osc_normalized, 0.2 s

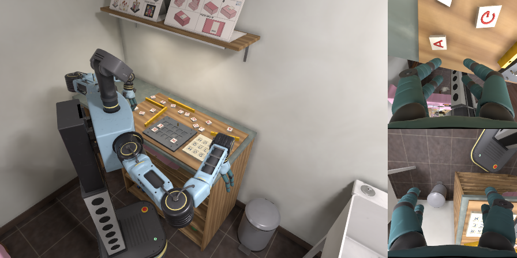R 392 -343 163, 0 0 -100, -50 86 0, 112, tips 19 -66 131, 19 66 131, -19 66 131, -19 -66 131. L 182 446 88, -21 -22 -95, 71 -70 1, 37, tips 18 27 131, 19 -27 131, -19 -26 131, -19 26 131. Base. Camera -15 -844 967, 37 68 -64, 90 -44 5

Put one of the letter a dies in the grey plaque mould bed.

[0.000, 0.000, 0.000, 0.000, 0.000, 0.000, -1.00, 0.000, 0.000, 0.000, 0.000, 0.000, 0.000, 0.000, 0.000, 0.000, 0.000, 0.000, 0.000, -0.056, 0.071, -0.043, 0.002, 0.002, 0.038, 0.32, 0.000, 0.000, 0.000, 0.000, 0.000, 0.000, 0.000, 0.000, 0.000, 0.000, 0.000, 0.000, 0.000, 0.000, 0.000]
